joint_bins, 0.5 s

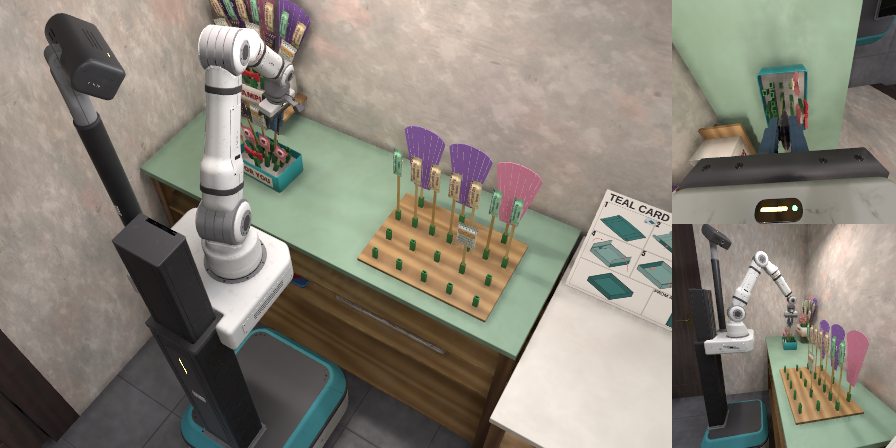R joints -17 22 118 18 36 98, 497 178 240, 2 19 -98, -100 8 -1, 14. Torso joints 594. Base. Camera -595 -819 1566, 50 37 -78, 54 -84 -5

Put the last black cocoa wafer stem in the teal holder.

128 128 128 128 128 128 67 128 128 128 128
